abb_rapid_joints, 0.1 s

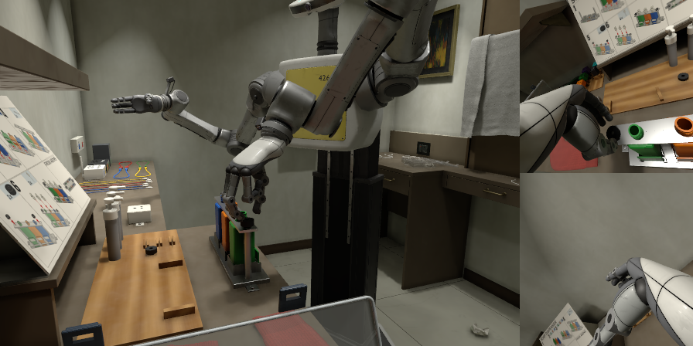R joints -28 45 55 113 -79 43 -123, 410 -560 375, 76 65 -4, 65 -76 -9, 104, tips 9 -10 133, 25 112 135, 7 113 135, -11 113 131. L joints 114 52 -138 133 26 -47 131, 561 125 157, -1 -1 -100, -99 10 1, 32, tips 15 -27 134, 25 -75 136, 7 -75 135, -11 -43 71. Torso joints 724. Base. Camera 1033 572 361, -74 -65 -20, -66 75 -1
T_ROB_R: MoveAbsJ [-27.8,44.9,54.9,113.3,-79.3,43.2,-122.9], vmax, fine, tool0;
T_ROB_R: g_MoveTo 103.7;
T_ROB_R: Set_thumb [8.8,-10.0,133.1];
T_ROB_R: Set_index [24.9,112.2,134.9];
T_ROB_R: Set_middle [6.5,112.7,135.3];
T_ROB_R: Set_ring [-11.4,113.1,131.3];
T_ROB_L: MoveAbsJ [114.0,51.6,-138.5,132.6,25.8,-47.0,130.8], vmax, fine, tool0;
T_ROB_L: g_MoveTo 31.5;
T_ROB_L: Set_thumb [14.7,-27.1,134.0];
T_ROB_L: Set_index [25.3,-75.0,135.8];
T_ROB_L: Set_middle [6.8,-74.7,135.2];
T_ROB_L: Set_ring [-10.7,-43.4,71.1];
Set_torso [723.6];
Set_base [0.0,0.0,0.0];

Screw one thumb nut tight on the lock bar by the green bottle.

T_ROB_R: MoveAbsJ [-27.8,44.9,54.9,113.3,-79.3,43.2,-122.8], vmax, fine, tool0;
T_ROB_L: MoveAbsJ [110.8,51.0,-136.0,132.8,26.5,-51.8,131.0], vmax, fine, tool0;
T_ROB_L: g_MoveTo 31.9;
T_ROB_L: Set_thumb [14.9,-27.2,134.0];
T_ROB_L: Set_index [25.3,-74.9,135.9];
T_ROB_L: Set_middle [6.8,-74.6,135.2];
T_ROB_L: Set_ring [-10.7,-43.4,71.2];
